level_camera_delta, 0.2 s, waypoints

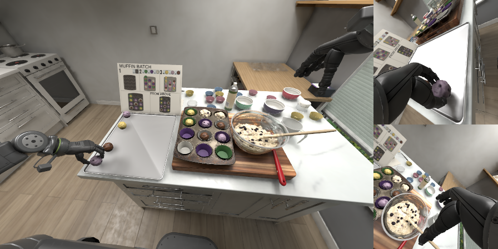R 320 147 311, 0 100 0, 11 0 99, 81, tips 13 -10 103, 18 89 104, 3 90 105, -11 90 102, -24 88 86. L -394 481 280, 0 100 0, -77 0 -63, 37, tips 13 -13 105, 20 -63 105, 5 -61 105, -8 -34 54, -18 -33 48. Base. Camera 1439, 0 70 71, 100 0 0

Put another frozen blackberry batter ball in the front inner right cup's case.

R500500500 L513458504500501500485t501492499i499505500m500505499r500500499l501500498 B500500500
